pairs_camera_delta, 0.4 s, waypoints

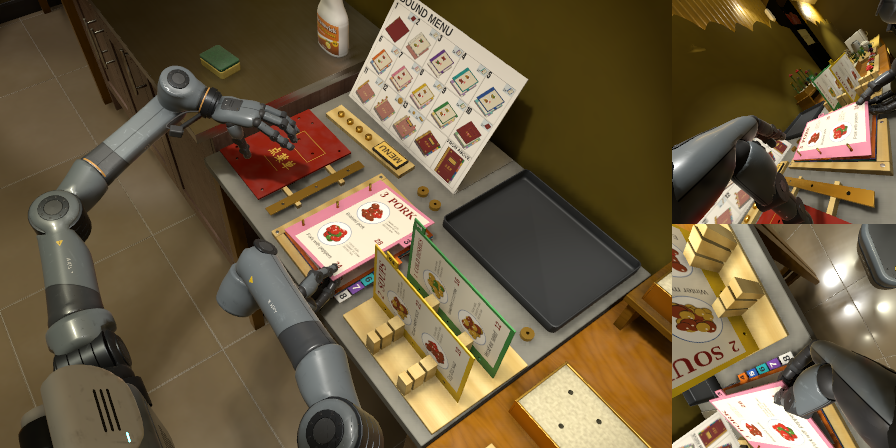R -6 97 1167, 65 -55 52, 17 78 61, 0, tips 17 40 123, 24 54 124, 6 52 124, -13 51 120. L -146 -164 1260, 49 60 63, -85 16 50, 96, tips 17 13 122, 29 -106 123, 6 -107 125, -18 -107 121. Base. Camera 1042, -1 -61 -79

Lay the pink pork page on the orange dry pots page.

R: position x=+0 y=+3 z=+5 rotation rx=-8.7 ry=-3.2 rz=+5.5 thumb thumb_x=+6 thumb_y=+37 thumb_z=-21 index index_x=-2 index_y=-21 index_z=-11 middle middle_x=+0 middle_y=-10 middle_z=-5 ring ring_x=+0 ring_y=-3 ring_z=-1 | L: position x=+0 y=+0 z=+0 thumb thumb_x=+0 thumb_y=+0 thumb_z=+0 | base forward=+0 left=+0 turn_left=+0.0
